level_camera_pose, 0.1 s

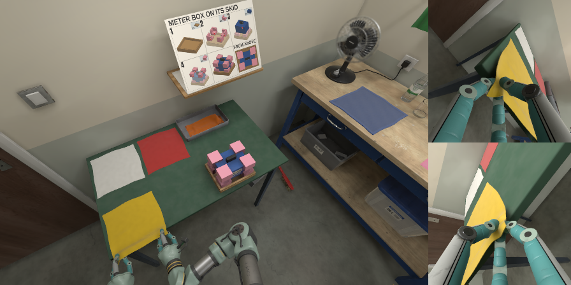R -233 976 205, -46 34 82, 17 94 -30, 0, tips 0 -9 148, 4 5 149, -7 5 149. L -406 977 106, -46 34 82, -17 -94 30, 1, tips 0 8 148, 6 -6 148, -6 -6 149. Base. Camera 993, 0 81 59, 100 0 0
R442744301454534582517594470000t500500500i500500500m500500500 L398744276454534582483406530001t500500500i500500500m500500500 B500500500

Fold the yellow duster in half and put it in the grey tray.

R442744301454534582517594470001t500512494i488490491m515491491 L398744276454534582483406530000t500488493i488509493m514511491
